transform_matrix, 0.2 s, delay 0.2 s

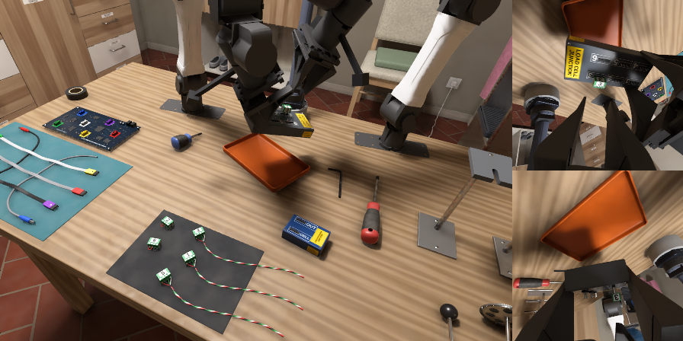R 267 -46 133, -30 40 -86, -86 -51 7, 70. L 208 38 194, -6 -49 -87, 53 -75 39, 31. Camera 813 81 481, -73 -16 -67, -25 97 5
right matrix: 0.410 -0.860 -0.305 0.267 -0.764 -0.506 0.400 -0.046 -0.498 0.069 -0.864 0.133; gripper: 0.070
left matrix: 0.844 0.532 -0.063 0.208 0.438 -0.753 -0.491 0.038 -0.309 0.386 -0.869 0.194; gripper: 0.031

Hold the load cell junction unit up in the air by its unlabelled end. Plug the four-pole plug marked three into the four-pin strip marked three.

right matrix: 0.277 -0.926 -0.257 0.257 -0.756 -0.375 0.536 -0.066 -0.593 0.046 -0.804 0.144; gripper: 0.060
left matrix: 0.863 0.500 -0.073 0.205 0.323 -0.656 -0.682 0.061 -0.389 0.565 -0.728 0.210; gripper: 0.036
